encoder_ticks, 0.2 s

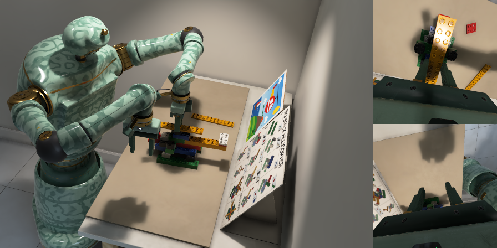R joints 118 28 -76 96 -131 138 84, 526 -119 201, 1 0 -100, -92 -40 -1, 50. L joints 134 30 -104 103 144 -103 125, 512 115 156, 1 0 -100, -40 92 0, 31. Torso joints 169. Base. Camera 1162 -914 1084, -41 69 -60, 83 56 7
3389,2372,1184,3140,556,3616,3006,50,3572,2391,864,3218,3689,877,3468,31,169,0,0,2048

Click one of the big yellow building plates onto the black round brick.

3391,2372,1184,3140,556,3618,3005,50,3574,2393,864,3223,3688,879,3470,46,168,0,0,2048
